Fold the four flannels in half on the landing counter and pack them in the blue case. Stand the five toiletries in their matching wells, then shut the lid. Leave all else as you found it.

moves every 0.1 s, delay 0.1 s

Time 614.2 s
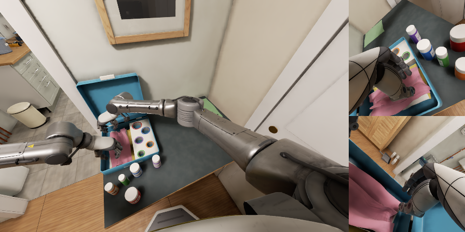C547 R402641356483598513409489460026t515530634i524572635m506571635r489572631e514580331 L420640312489599496409488460028t515471634i525427635m506427635r488427631e346546252 E488546

R503509504507501498500t500503500
R503511504507501497500t501511497i500494498m500497499
R502512503507500498500t500500501i501500500m500499500
R501512502505500499500t500503499i500497499m500498499 L501499499
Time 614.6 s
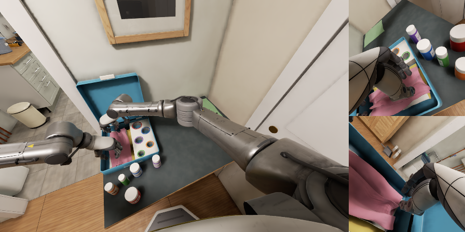C547 R403645358487597522409497460015t516536633i524567635m506567635r489568631e513580330 L420639312489599496409488460028t515471634i525427635m506427635r488427631e346546252 E488546

R501513501t499495501i500503501m500501500
R501513501i500502501
R501512500
R502510500t500499501
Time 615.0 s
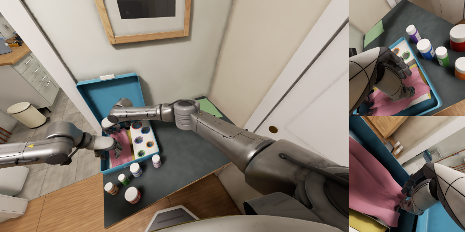C547 R403651360488596526409499459016t516535634i525567635m506567635r489568631e511583328 L420639312489599496409488460028t515471634i525427635m506427635r488427631e346546252 E488546

R502507499501500500500
R501504499
R501502499
hold
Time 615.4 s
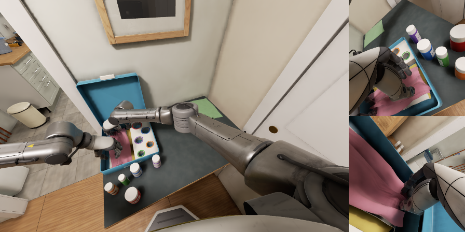C547 R403655360488596527409500459018t516534634i525568636m506567635r489568631e510585327 L420639312489599496409488460028t515471634i525427635m506427635r488427631e346546252 E488546

hold
hold
Rt501504500i500496500m500498501r500497500
Rt501506500i500494500m500496501r500495500
Ri500494500m500495500r500495500
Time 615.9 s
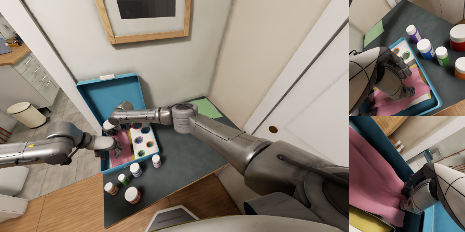C547 R403655360488596527409500459014t516536635i525566636m506566636r489567631e509585327 L420639312489599496409488460028t515471634i525427635m506427635r488427631e346546252 E488546

Rt501505500i500494500m500494500r500495500
Rt501505500i500494500m500494500r500495500
Rt501505500i500494500m500495500r500495500
Rt501505500i500493499m500494500r500495500
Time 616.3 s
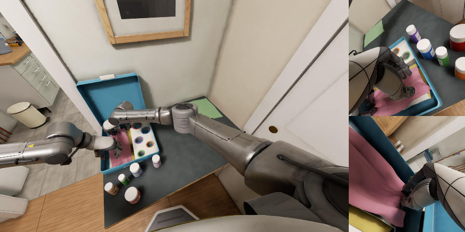C547 R403655360488596527409500460001t517541635i525559636m506559636r489560631e509585327 L420639312489599496409488460028t515471634i525427635m506427635r488427631e346546252 E488546

Rt501507499i500492498m500494499r500495500
Rt501504499m500493499r500495500
Rt502512497i498493498m500496498r500495500
Rt502519494i496490497m500495497
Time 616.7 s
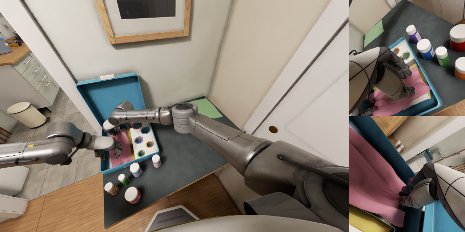C547 R403655360488596527409500460000t517540636i527555636m507555637r489554632e509585327 L420639312489599496409488460028t515471634i525427635m506427635r488427631e346546252 E488546

Rt503525491i496487495m499493496
Rt503525491
Rt503524491i496487495
Rt503524491
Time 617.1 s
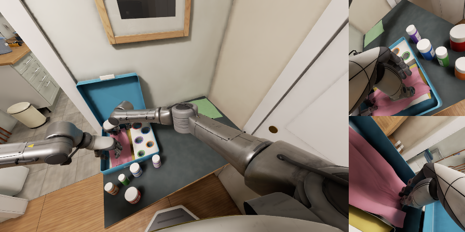C547 R403655360488596527409500460000t517542636i527554636m506555636r489551632e509585327 L420639312489599496409488460028t515471634i525427635m506427635r488427631e346546252 E488546

Rt503524491
Rt503523491
Rt503523491
Rt503523491
Rt503523491
Rt503523492
Rt503523492
Rt503523492
R502498498t503523491
R501496498t503523491
R501495498t503523491
R500493498t503523492
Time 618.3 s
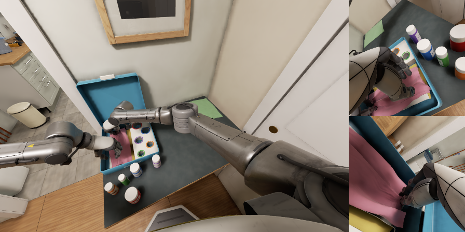C547 R403655360488596527409500460000t517542636i526555636m506555636r489551632e510585327 L420639312489599496409488460028t515471634i525427635m506427635r488427631e346546252 E488546

R499493498t503523492
R498494497499500501500t503523491
R497495496498500503500t503523491
R496496496498500504500t503523491
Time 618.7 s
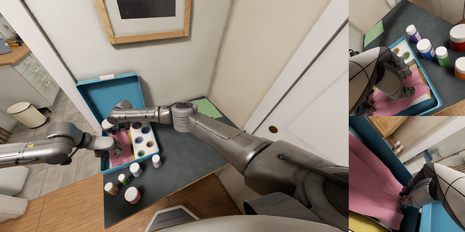C547 R401653360487596526409499460000t517542636i526555636m506555636r489551632e509584327 L420639312489599496409488460028t515471634i525427635m506427635r488427631e346546252 E488546

R496496497499500504500t503523492e496500497
R496497497499500504500t503523492e495497498
R497498497499500504500t503523491e495497499
R497498497499500503500t503523491e494497498
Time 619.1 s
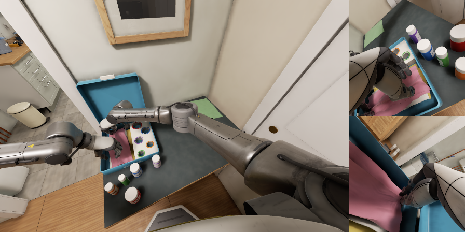C547 R399652359482595524409493460000t517542636i526555636m506555636r489551632e509584327 L420640312489599496409488460028t515471634i525427635m506427635r488427631e346546252 E488546

R499498497t503523491
Rt503523492
Rt503523492
Rt503523491
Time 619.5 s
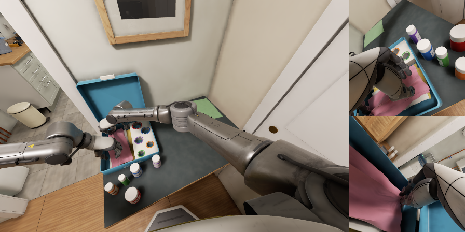C547 R397652358479595523409490460000t517542636i526555636m506555636r489551632e508583327 L420640312489599496409488460028t515471634i525427635m506427635r488427631e346546252 E488546

Rt503523491
R502499499t503523491
R502499499499500501500t503523492
R503499499t503523492
R504500499499501502500t503523491
R504501499t503523491
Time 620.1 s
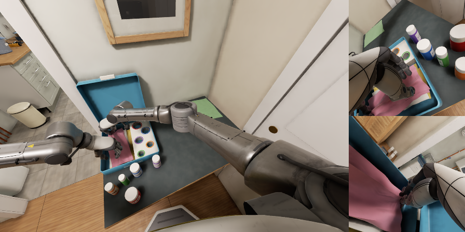C547 R398652358479595522409489460000t517542636i526555636m506555636r489551632e509583327 L420640312489599496409488460028t515471634i525427635m506427635r488427631e346546252 E488546

R504501500499500503500t503523491
R503501500499500503500t503523492
R503501500499500502500t503523492
R503501499499500502500t503523491
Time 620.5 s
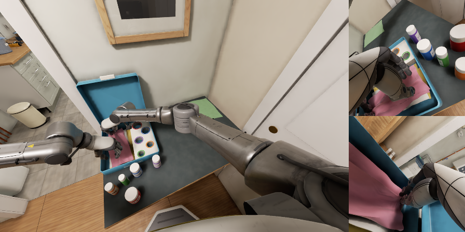C547 R398653359475595521409485461000t517542636i526555636m506555636r489551632e510585327 L420640312489599496409488460028t515471634i525427635m506427635r488427631e346546252 E488546

Rt503523491
R503499498500500501500t503523491
Rt503523492
Rt503523492
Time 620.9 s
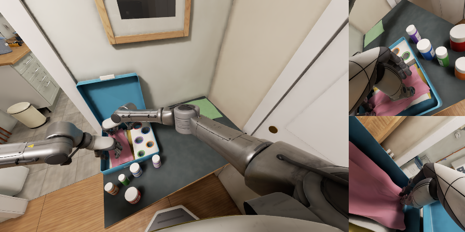C547 R399654359473594520410483461000t517542636i526555636m506555636r489551632e512587327 L420640312489599496409488460028t515471634i525427635m506427635r488427631e346546252 E488546

Rt503523491
Rt503523491
R501498499t502520493i497490496m500495497r500502500
Rt500507496i499501499m500504498r500510501
R500498498t499493498i499510499m500514499r500515501
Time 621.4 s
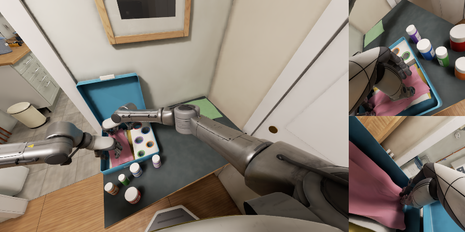C547 R399654359473594520410483461000t517542636i525555636m506555636r489552632e511587327 L420640312489599496409488460028t515471634i525427635m506427635r488427631e346546252 E488546

R500498497t498488499i500518501m500516500r500517500
R499498497t498486500i500517499r500512499
R499498497t499492500i500510499
R499498497t500498500i500502499
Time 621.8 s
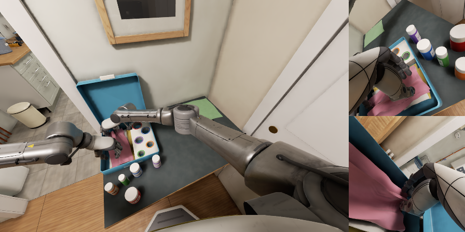C547 R398654358473594520410483461026t515530634i525572636m506571635r489571631e511587326 L420640312489599496409488460028t515471634i525427635m506427635r488427631e346546252 E488546

R500498498i500499500
R501497498
R501495499
R502493499
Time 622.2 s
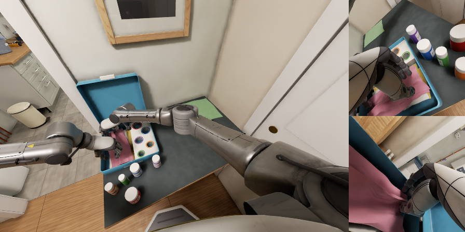C547 R397653358473594520410483461026t515529634i525572635m506572635r489572631e510586326 L420640312489599496409488460028t515471634i525427635m506427635r488427631e346546252 E488546

R502491498
R503488497
R503484496
R503480495e505489507
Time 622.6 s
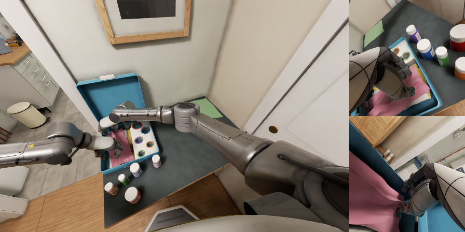C547 R397649358473594520410483461026t515529634i525572635m506572635r489572631e511585328 L420640312489599496409488460028t515471634i525427635m506427635r488427631e346546252 E488546

R504478495e505487508
R503477494e505488507
R503481495e503490505
R503486496
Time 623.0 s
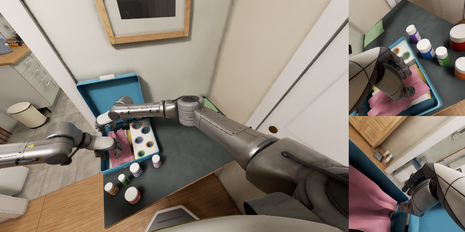C547 R398640356473594520410483461026t515529634i525572635m506572635r489572631e515579332 L420640312489599495409488460028t515471634i525427635m506427635r488427631e346546252 E488546

hold
hold
R501499498
hold
R502495498t500497500i500503500m500504500r500503500 L502495499500500499500t499504500i500496500m500496500r500496500
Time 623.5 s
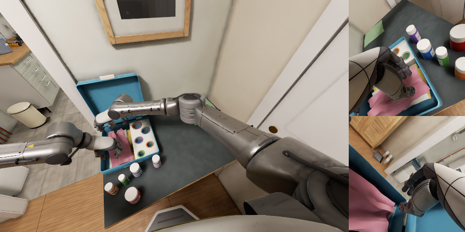C547 R398638356473594520410483461026t515529634i525572635m506572635r489572631e516577333 L420640312489599496409488460028t515471634i525427635m506427635r488427631e346546252 E488546

R503488497500500498500t499494500i500507500m500507500r500507500 L502488499501500498500t499507500i500493500m500492500r500493500
R505480495501500495500t499491500i500510500m500510500r500510500 L504480499501500497500t498510500i500490500m500490500r500490500
R507472494501499494500t498490500i500511500m500510500r500511500 L506471500502500496500t499509500i500491500m500491500r500491500
R510468495501499492500r500507500 L508466501502500495500
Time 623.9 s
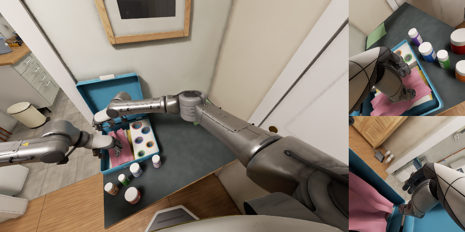C547 R399634355477595520409486461039t514523634i525578635m506579635r489579631e516574334 L420635312491600496409491460042t514478634i525420635m506420635r488419631e346543250 E488546

R513467497501499490500 L511466503502500494500
R515471501501500492500 L514472504502500495500
R518479505501500495500 L517479507
R522485508 L522484509500500499500
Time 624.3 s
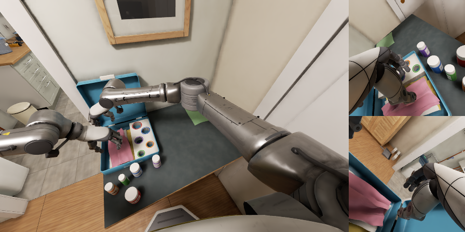C547 R404621354488597522409498460053t513517634i525586635m506585635r489586631e518562337 L425621314499600500409499459053t513484634i525415635m507414635r488414631e346537247 E488546

R528487511e520491509 L527487512
R533488514499500500500e527492509 L532489514
R536489516e530495508 L535489515
R539490516e530496508 L538490516
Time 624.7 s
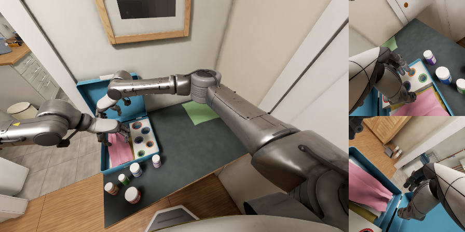C547 R416615359490597522409500459053t513517634i525586635m506585635r489586631e528558341 L435615320500600500409500459053t513484634i525414635m507414635r488414631e349538257 E488546

R542491517499500499500 L539491518e518506540
R543492519 L540492519
R543492519 L541493519
R543494519 L540495518
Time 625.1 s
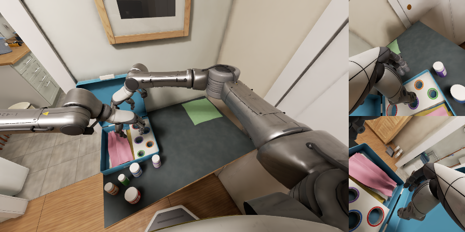C547 R433611367490597521409500459053t513517634i525586635m506585635r489586631e544556344 L452611328500600500409500459053t513484634i525414635m507414635r488414631e356540274 E488546

R543495519 L540495518
R540495518 L538495517
R538496516499501499500e524497499 L536496516
R537496516e523497498 L534496516501501500500
